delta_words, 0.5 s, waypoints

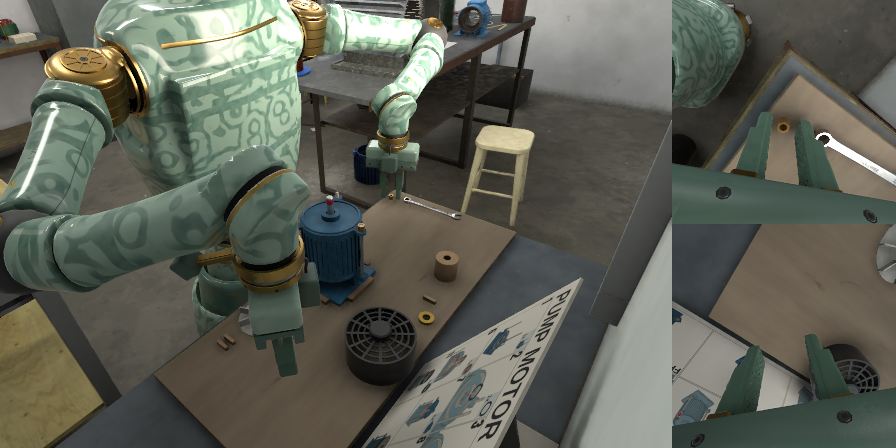R -80 401 316, -1 100 1, -17 -1 99, 39. L 102 523 851, 0 100 0, 96 0 -29, 23. Base. Camera 553, -3 58 81, 100 5 0

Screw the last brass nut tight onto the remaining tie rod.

R right 0 tipaway 0 L down 2 cw 1 close 14 B500500500
